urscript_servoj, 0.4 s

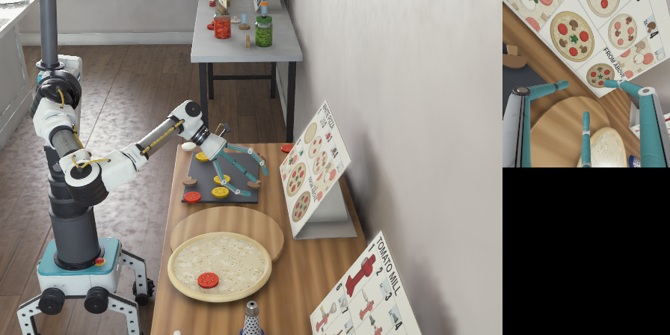R joints 68 66 -50 116 -139 79 -62, 686 -347 117, 75 -21 -63, 7 -92 39, 80, tips 0 -46 199, 40 23 200, -40 23 199. Torso joints 251. Base. Camera 607 -1894 1066, 4 86 -50, 100 -4 0
servoj([1.1916, 1.1465, -0.8745, 2.0184, -2.4276, 1.3864, -1.0825])
rq_move(138)
set_thumb([0.000, -0.046, 0.199])
set_index([0.040, 0.023, 0.200])
set_middle([-0.040, 0.023, 0.199])
set_torso([0.251])
set_base([0.000, 0.000, 0.0000])

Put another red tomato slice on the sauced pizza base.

servoj([1.2440, 0.9109, -0.9193, 1.9448, -2.4853, 1.3983, -1.1561])
set_thumb([0.000, -0.047, 0.200])
set_index([0.041, 0.023, 0.200])
set_middle([-0.040, 0.023, 0.200])
